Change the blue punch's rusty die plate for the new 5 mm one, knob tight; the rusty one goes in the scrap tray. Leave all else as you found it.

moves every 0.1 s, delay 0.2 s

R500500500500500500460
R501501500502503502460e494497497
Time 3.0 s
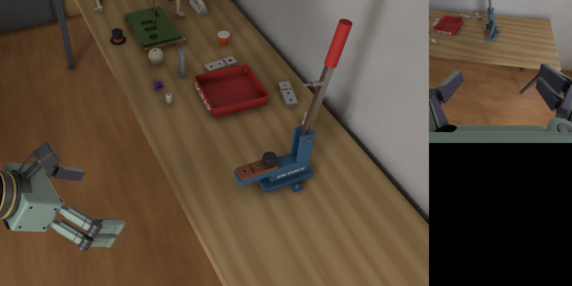C545 R459668386567562541553499415120e406707314

R502502500506507505460e484491493
R504502501511512508460e482488492
R505503501515517512460e489490494
R507505501520523515460
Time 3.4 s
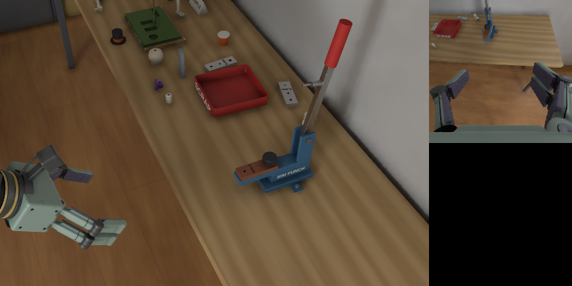C545 R460668386567563540547507412101e403705313

R508506501523527517460e502493500
R509507501524530518467
R510506501525531518500
R509506501526532517500
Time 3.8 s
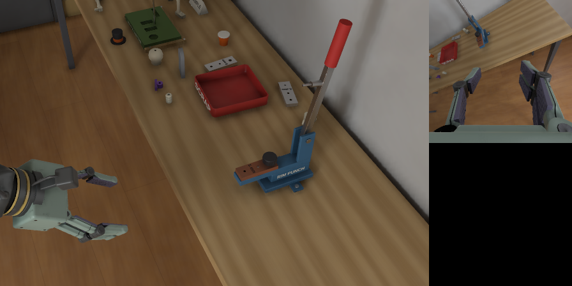C545 R463670386566566537510541409064e400701312

R508506501525531516500e496488498
R509506502525533516500e501488499
R510506502525533516500e505491500
R509507502525533515500
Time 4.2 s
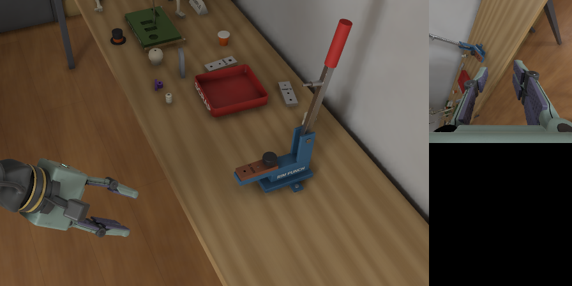C545 R467673387565569531459567437045e400696311

R509506501524534514500
R509506501524534514500
R509506501524534513500e501486500
R509507501524535512500e499486499
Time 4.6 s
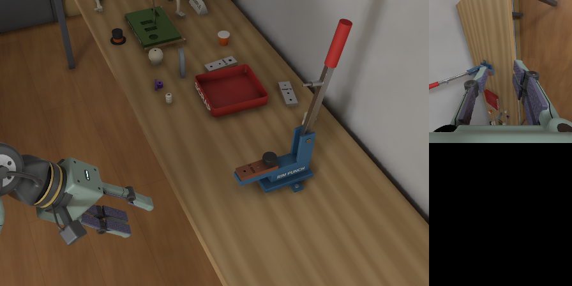C545 R471676387564573525427567491045e402692311

R509506501524535512500e500485500
R509506502524535511500
R509506502524535510500
R509506501524536509500
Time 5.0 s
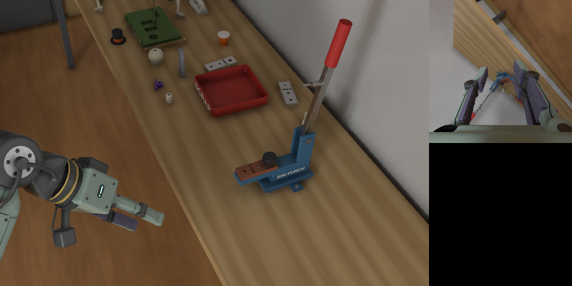C545 R475679388562576520427546550045e402686311

R509506501524537509500e503488501
R509506501523537508500e503485502
R509506501523536508500e505488503
R509507501523536507500e507491504
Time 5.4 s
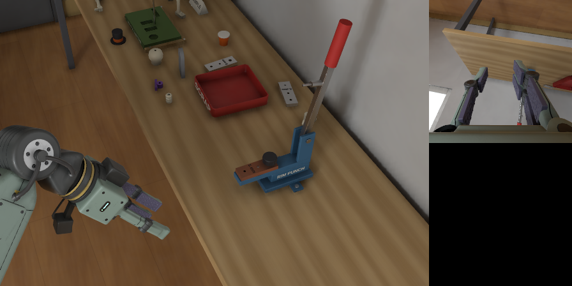C545 R479681388561578514462513592045e404681312

R509506502523537506500e508491504
R509506502522537506500e508489504
R509506501522538505500
R509506501522538504500
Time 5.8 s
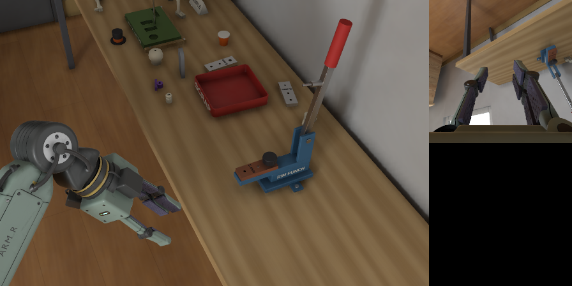C545 R483684389559580508515479597045e407677313

R508506501522538503500
R509506501522538503500e509493505
R509506502521536502500e508492505
R508505501519533501500e508493506
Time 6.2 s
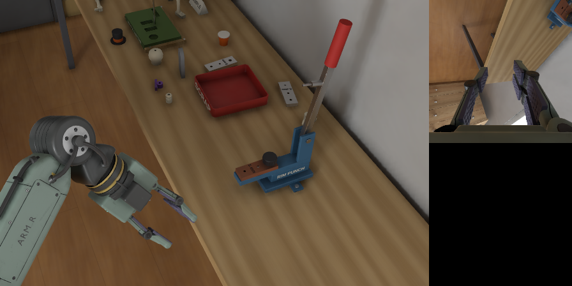C545 R487686389557582502563455563045e411674315

R506505501516529501500
R505504501512522500500
R503502500508514500500
R502501500504508500500
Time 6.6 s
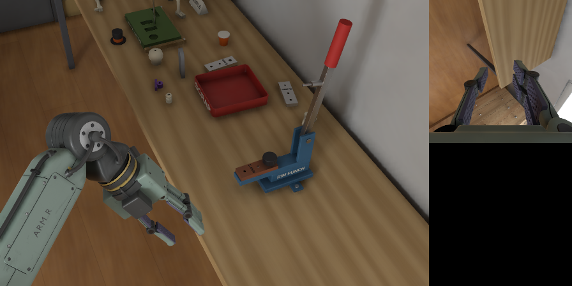C545 R490689390556583497582445515045e415671318

hold
hold
hold
B501500500
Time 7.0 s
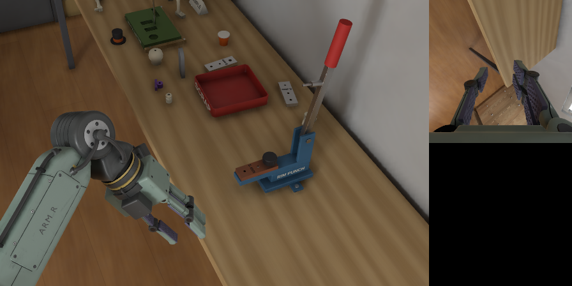C545 R491689390555583496583445504045e417671318

B507503500
B517508500
B529514500
B539519500
B549523500
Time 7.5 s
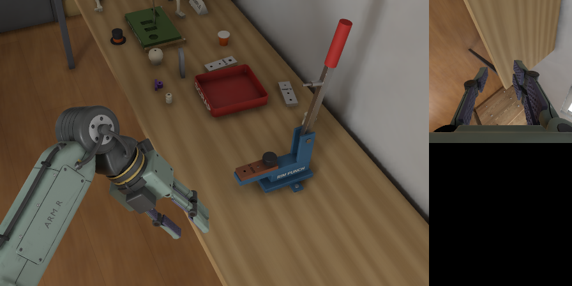C545 R493689394556583496583445504045e418671321

B555525500
B559527500
B560527500
B559527500
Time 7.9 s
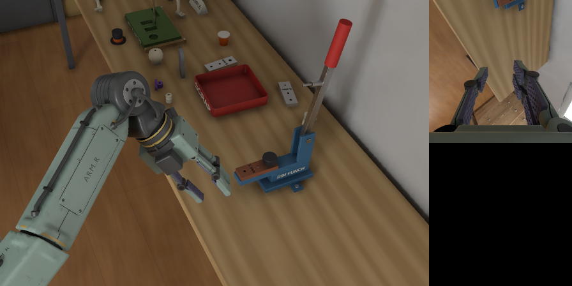C545 R503689415555583496583445504045e427671340

B554525500
B547522499
B540519499
B531515500
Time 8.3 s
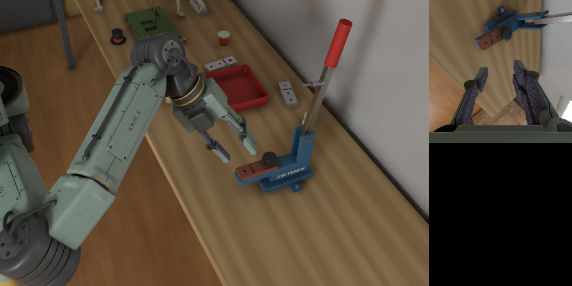C545 R515689439555583495583445504045e440671365

B519509501
B508503500
hold
hold
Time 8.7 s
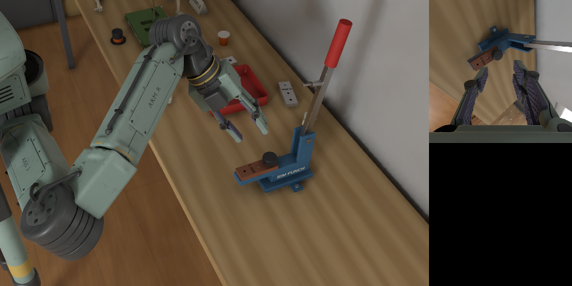C545 R521689451555583495583445504045e446671379

hold
hold
hold
hold
R502503500502503503500
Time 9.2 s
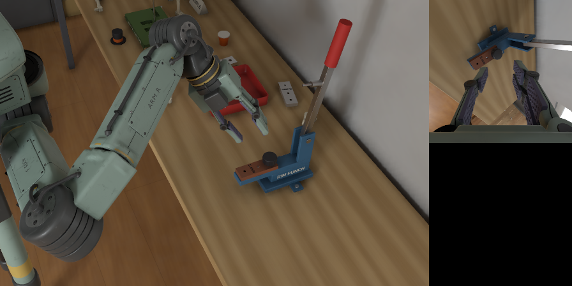C545 R520689450555583496583445504045e446671378

R505506501504506507500
R509509501506509511500
R511512501507512515500e518493512
R513515502508516519500e516480515
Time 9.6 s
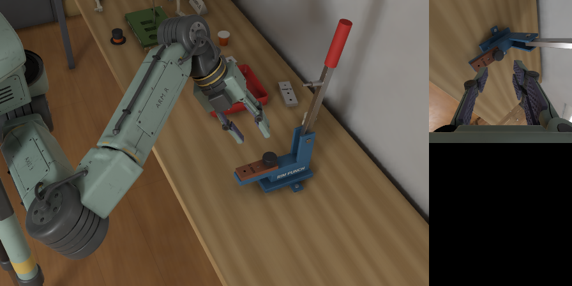C545 R522691450549587496587451497045e448671380

R515517503508519521500e520479519
R515517502506520521500e520478521
R514516502505518519500e520485520
R511515501503514514500e518493517
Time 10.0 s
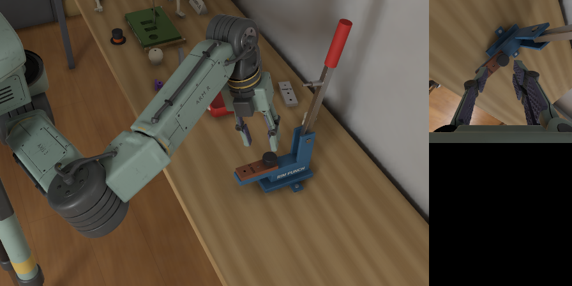C545 R528697451522597498593478470045e456665386

R509517501502510510500
R506518501501506506500
R504519501500503504500
R502516501
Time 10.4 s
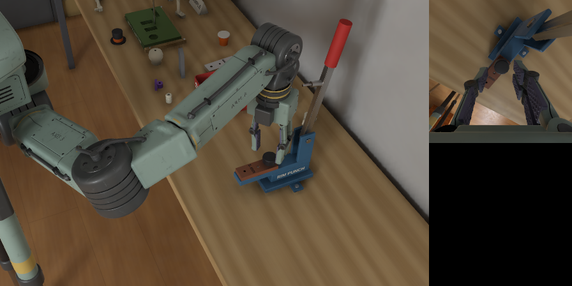C545 R532705451502600500588498452045e464662393

R501512501
R500507500
hold
R500500500
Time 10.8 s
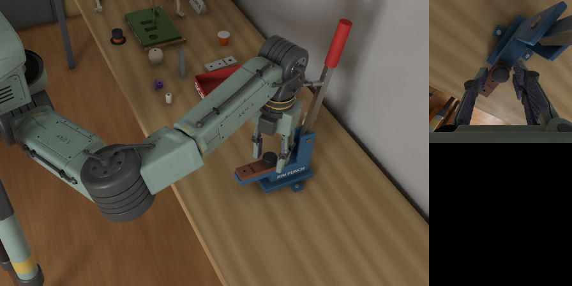C545 R533711452500600500587500451045e466665393

hold
R500500500500501500460
R500500500500501500460
R500499500500500500460
R500499500500500500460
hold
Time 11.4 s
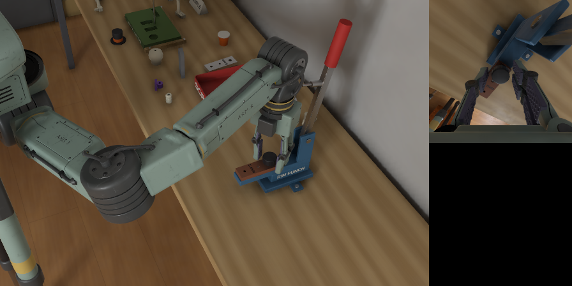C545 R533711452500600500587500450040e466666393

hold
hold
hold
hold
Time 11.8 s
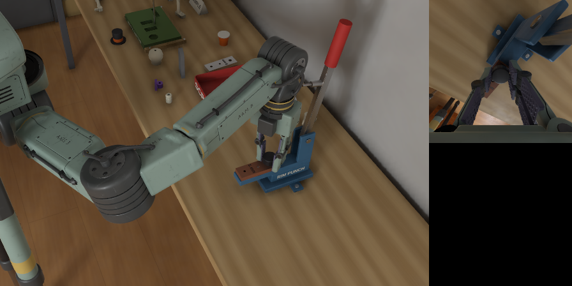C545 R533711452500600500587500450028e466666393

hold
hold
R500500500500498500500
R500500500500493500500
R500500500500472500500e500504499
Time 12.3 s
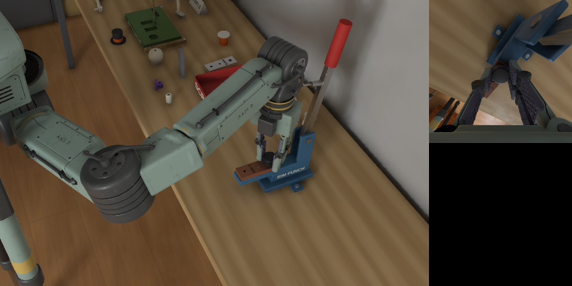C545 R533711452500600500587500450028e466666393

R500500500500451500500
R500499500500441500500e499500499
R500499500500439500500e498494500
R501499500500440500500
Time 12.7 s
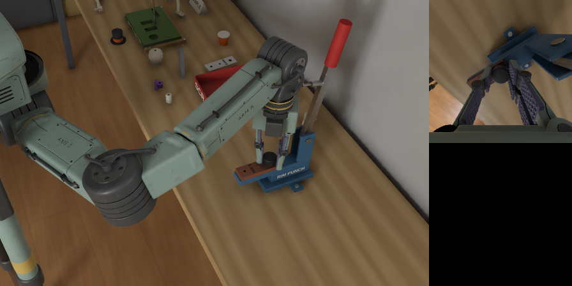C545 R533711452500600500600500498028e467668393

R501499500500438500500e502506500
R501499500500438500500e498494500
R501499500500438500500
R501499500500438500500e501503500
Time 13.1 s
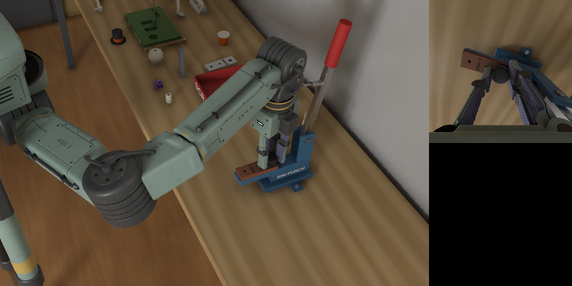C545 R533711452500600500565500576028e467668393

R501499500500438500500e499495501
R501499501500438500500e499494501
R501498501500439500500
R501498501500438500500e501500501
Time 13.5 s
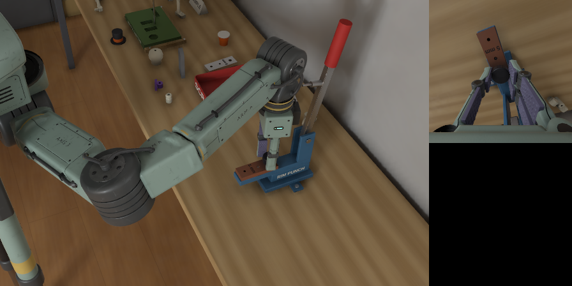C545 R533711451500600500480500598028e466667393

R501498501500438500500e499494501
R501498501500438500500
R501498501500439500500e501499501
R500498501500438500500e499494501
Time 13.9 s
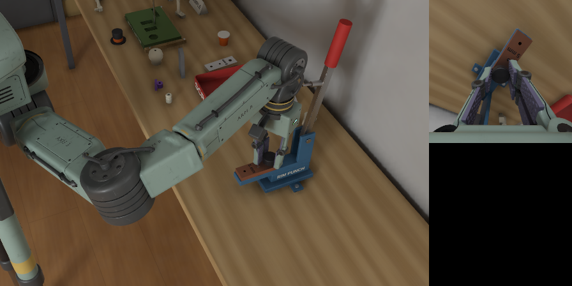C545 R533711451500600500411500546028e466667393

R500498501500439500500e501499501
R500498501500438500500e503506501
R500498501500437500500e500497501
R500497501500438500500e500497501
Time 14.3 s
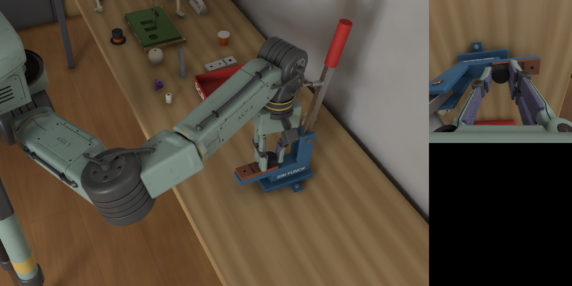C545 R533711451500600500409500459028e466667393

R500497501500442500500e502502501
R499497501500464500500
R499497501500486500500
hold
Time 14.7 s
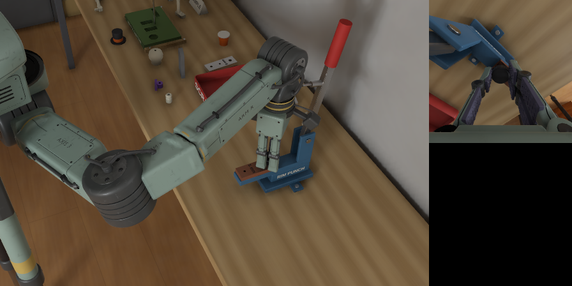C545 R533711451500600500470500405028e467668393

hold
R500500500
hold
hold
hold
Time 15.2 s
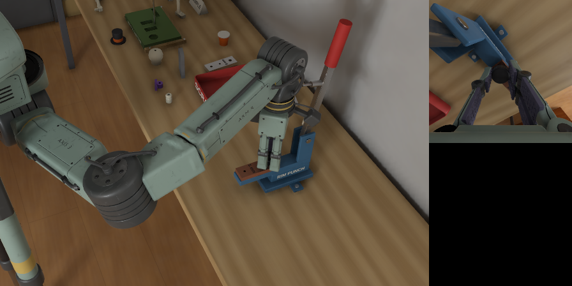C545 R533711451500600500475500403028e467669393

R499498500500507500510
R499498500500516500507
R499497500500534500500e498491501
R500499500500551500500
R501500500500559500500e496487501
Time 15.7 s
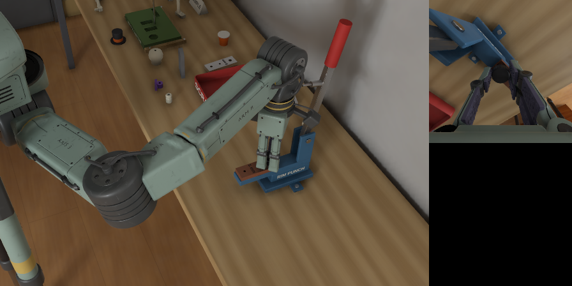C545 R533710451500600500465500406034e467668393

R500501500500560500500e496487501
R500500499500561500500e496485502
R500501499501561500500e495484502
R500500500500560500500
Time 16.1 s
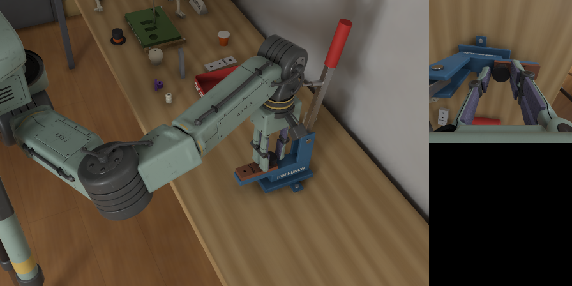C545 R533710452500600500408500460035e465663393

R500500500500561500500e496485503
R500500500500560500500e499495501
R500500500500559500500
R500500501501560500500
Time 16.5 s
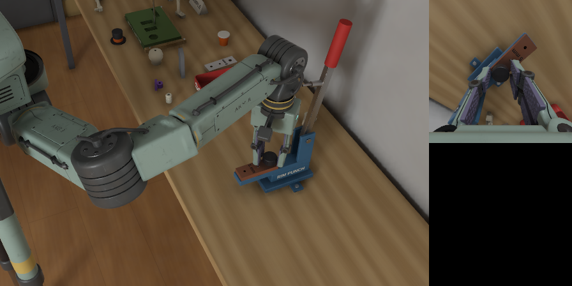C545 R533710451500600500411500546035e463657394

R500500500500561500500e500501500
R500500499500560500500
R500501500500560500500e501505499
R500500500500561500500
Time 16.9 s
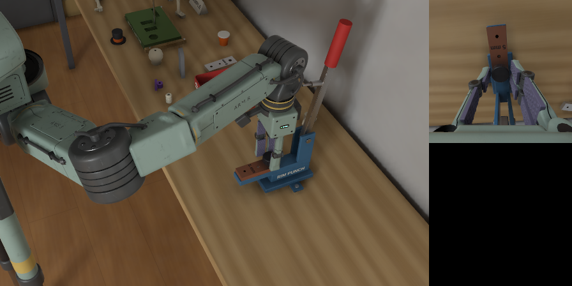C545 R533710451500600500479500598035e463656395

R500500501500560500500
R500499500500560500500e500501499
R500500500500560500500
R500501500500560500500e501505498
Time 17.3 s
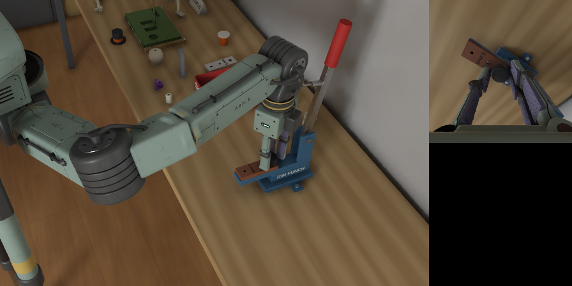C545 R533710451500600500562500578035e463656395

R500500500500561500500
R500501500500560500500
R500500500500556500500
R500500500500536500500e496490502
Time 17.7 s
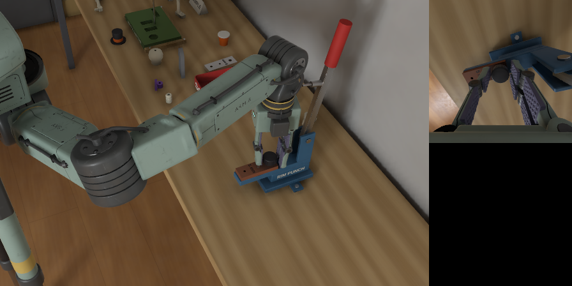C545 R533711451500600500600500502035e464657394

hold
hold
R500500500500500500500
hold
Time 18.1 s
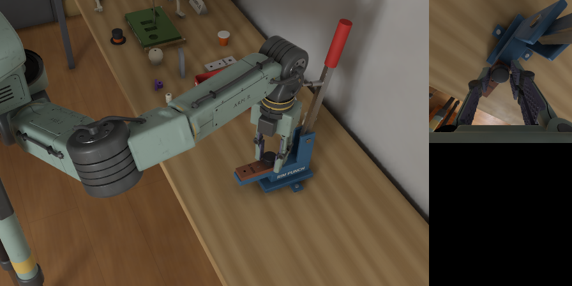C545 R533711451500600500587500450035e462653395

hold
R500500500500498500487
R500500500500493499500
R500500500500473499500
R500500500500451500500e504513497
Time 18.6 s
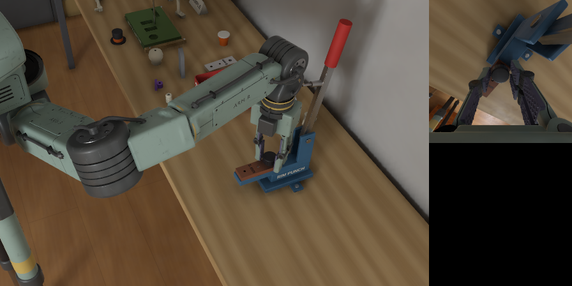C545 R533710451500600500588500452032e462653395

R501500500500441500500
R501499500500439500500e505514498
R501499500500438500490
R501499500500439500500e504514498
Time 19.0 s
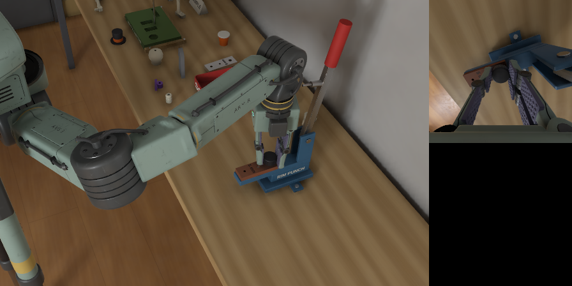C545 R533710451501600500598500519028e464658394

R501499500500438500500
R501499500500438500500e505513500
R501499500500439500500
R501499500500438500500e502505500
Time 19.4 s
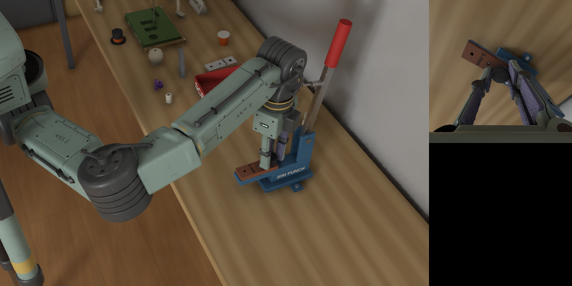C545 R533710451500600500546500589028e465665393

R501499500500440500500e499494501
R501499500500438500500e500496501
R501498500500438500500
R501498500500438500500e500497501
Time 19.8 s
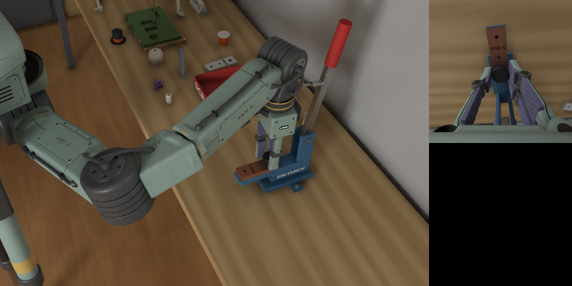C545 R533710451500600500459500591028e466667393

R500498500500439499500e499494501
R500498500500439499500e500500500
R500498500500438500500e500497501
R500498500500438499500e499494501
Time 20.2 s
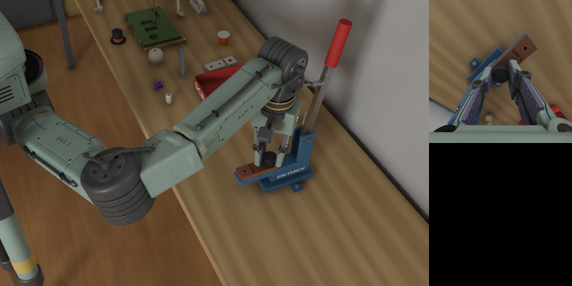C545 R533710451500600500403500525028e466667393

R500498500500438499500
R500498500500438499500e502505500
R500497500500438500500e498495500
R500497500500444500500e498495500
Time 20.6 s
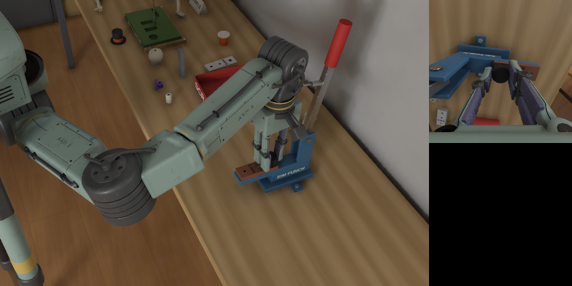C545 R533710451500600500421500439028e467667393

R500497500500464500500
R500497500500486500500
hold
hold
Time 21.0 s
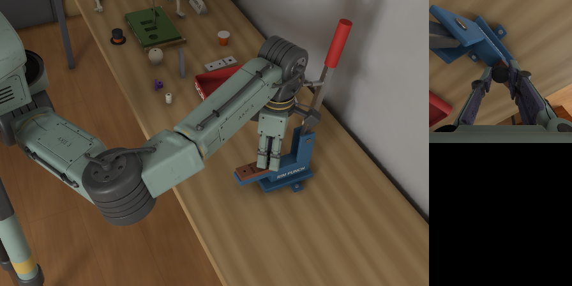C545 R533710451500600500474500403028e467667393

R500500500
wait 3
R500499500500507500510
R500498500500517500508
R500497500500534500500e497491500
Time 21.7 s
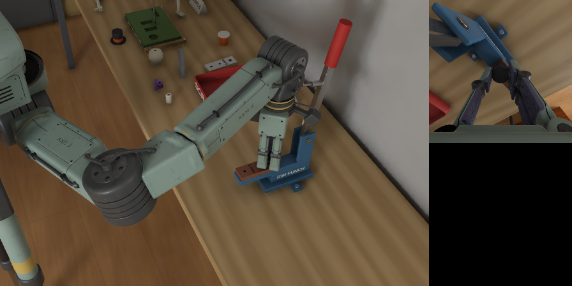C545 R533710451500600500475500403028e467667393

R500499500500550500500
R500501500500558500500e494486500
R500501500500561499500
R499500500500561500500e494485501
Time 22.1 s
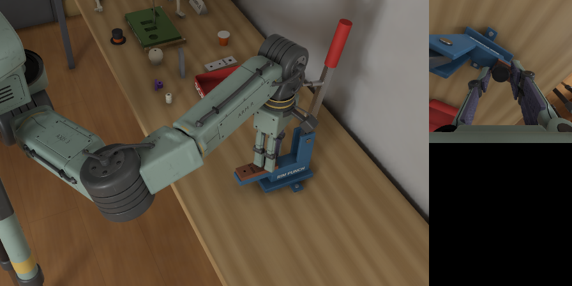C545 R533710451500600500435500424036e466665393

R500500500501561500500
R500500499500561500500e495484503
R500500500500560500500e498492502
R500500500500559500500
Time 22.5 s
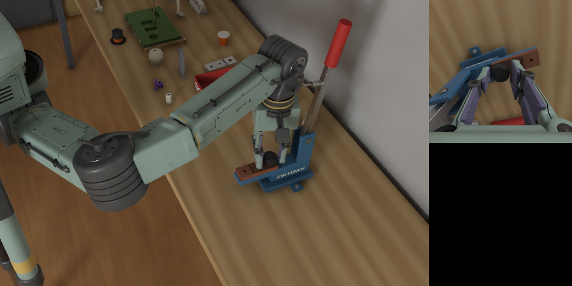C545 R533710452500600500400500503036e464659394

R500500500501559500500e500500500
R500500500500560500500e501504499
R500500500500561500500
R500500500500560500500e501501500
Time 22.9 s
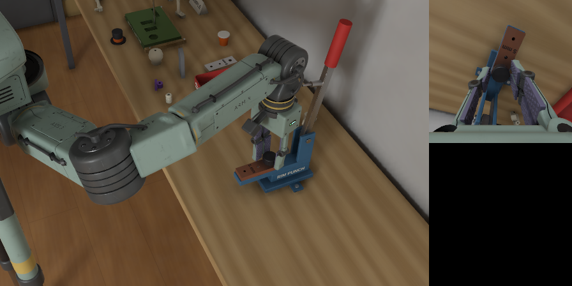C545 R533710451500600500438500579036e463656395

R500500500500561500500
R500501500500560500500
R500500500500561500500e500501500
R500500500500560500500
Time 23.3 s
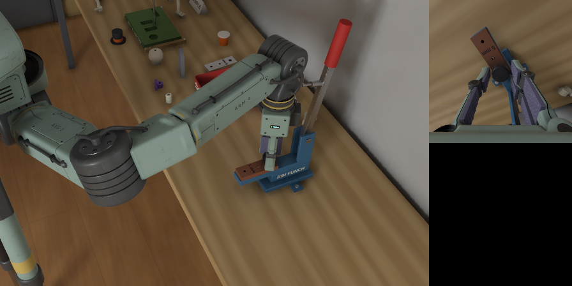C545 R533710451500600500522500598036e463657394

R500500500501560500500e501504499
R500500500500559500500
R500500500500559500500
R500500500500560500500
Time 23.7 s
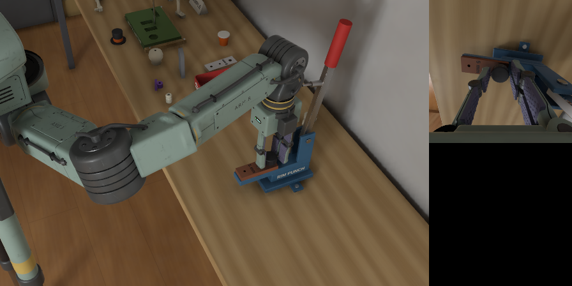C545 R533710451500600500590500544036e463656395

R500500500500556500500e499498500
R500500500500537500500
Re501505498
hold
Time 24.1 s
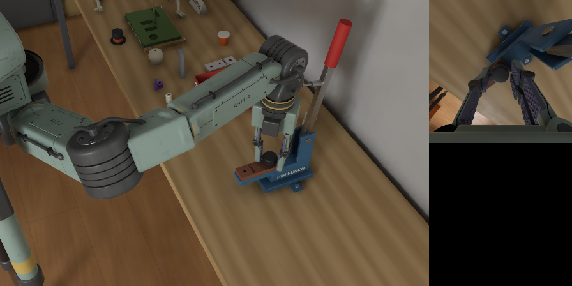C545 R533710451500600500592500461036e463654395

hold
R500500500500498500486
R500500500500493500500
R500500500500473500500
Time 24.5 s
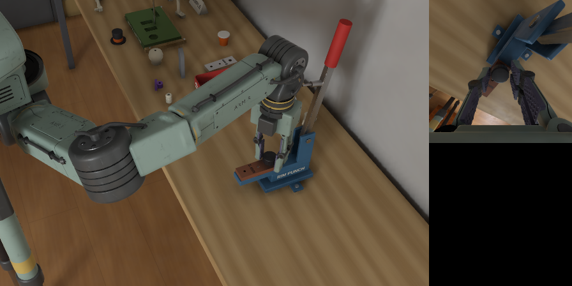C545 R533710451500600500587500451036e463655395

R500500500500452500500e503513497
R500500500500440500500
R501500500500439500500e504514498
R501500500500439500500
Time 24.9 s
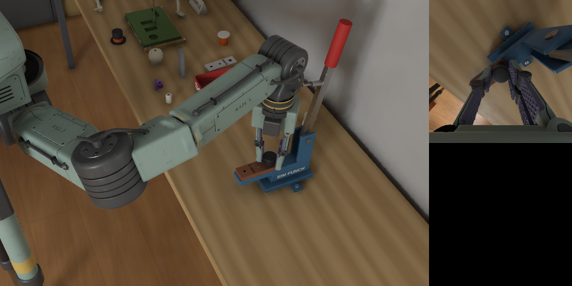C545 R533710452500600500599500486029e464659394

R501500500500439500490e503512498
R501499500500439500500
R501499500500438500500e503511499
R501499500500438500500e500501500
